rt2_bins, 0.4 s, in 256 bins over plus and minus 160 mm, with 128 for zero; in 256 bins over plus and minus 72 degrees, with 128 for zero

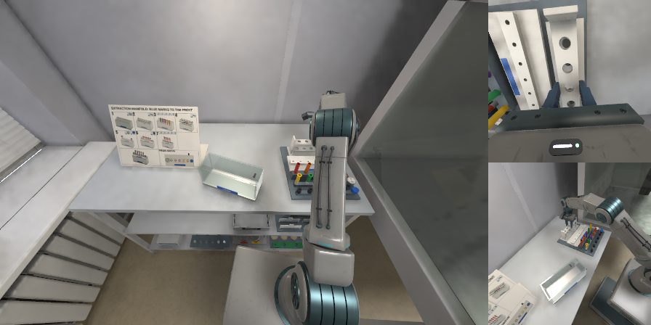R 708 -80 89, 0 0 -100, 98 18 0, 36. Base. Camera 2 164 640, 67 12 -74, 17 -98 0

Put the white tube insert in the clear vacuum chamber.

0 115 151 159 127 128 125 196 128 128 128
